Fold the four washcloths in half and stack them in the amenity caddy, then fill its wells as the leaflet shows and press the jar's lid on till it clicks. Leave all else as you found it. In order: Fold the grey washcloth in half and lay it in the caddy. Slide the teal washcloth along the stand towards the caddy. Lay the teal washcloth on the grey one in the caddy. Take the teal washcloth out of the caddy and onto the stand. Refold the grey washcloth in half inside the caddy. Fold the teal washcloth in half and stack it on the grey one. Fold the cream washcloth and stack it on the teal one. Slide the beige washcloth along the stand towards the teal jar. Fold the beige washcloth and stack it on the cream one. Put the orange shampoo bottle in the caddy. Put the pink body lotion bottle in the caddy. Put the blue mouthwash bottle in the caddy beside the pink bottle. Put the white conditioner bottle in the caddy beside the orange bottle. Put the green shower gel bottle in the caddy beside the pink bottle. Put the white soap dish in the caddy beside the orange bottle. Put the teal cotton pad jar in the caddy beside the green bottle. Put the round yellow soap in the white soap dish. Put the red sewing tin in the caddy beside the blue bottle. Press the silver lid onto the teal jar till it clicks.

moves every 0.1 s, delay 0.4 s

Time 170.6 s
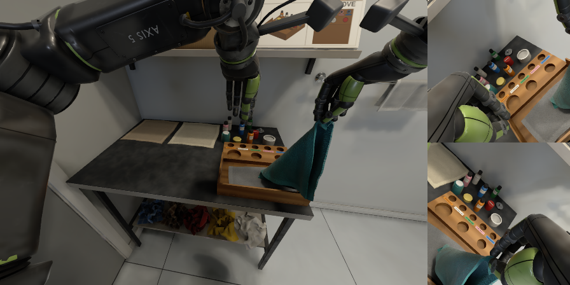C535 R563535324496600500493500600000t517545622i520561627m504556625r488551622l473553609e618530264 L519536330504600499466500406000t515460625i522448626m504450626r488450621l473447609e434508302 E508535

Lt501498499i501500500m501500500
Lt501499499i500499500m500499500
Lt501498499i500499500m500501500
Lt501497499m500501500
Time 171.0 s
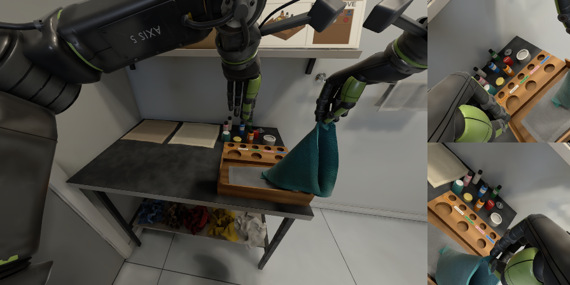C535 R563535324496600500493500600000t517545622i520561627m504556625r488551622l473553609e619530264 L519536330504600499466500406000t513458624i521451625m504451625r488450621l473447609e434508302 E508535

hold
hold
hold
hold
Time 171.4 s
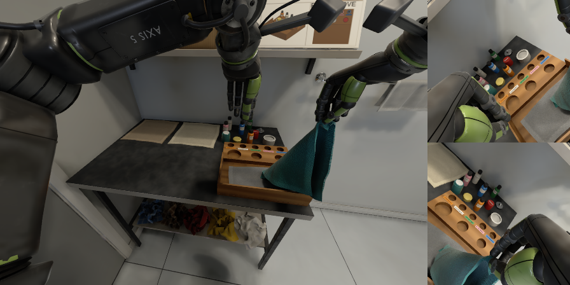C535 R563535324496600500493500600000t517545622i520561627m504556625r488551622l473553609e619530264 L519536330504600499466500406000t514460624i521452625m504451625r488450621l473447609e434508302 E508535

hold
hold
hold
hold
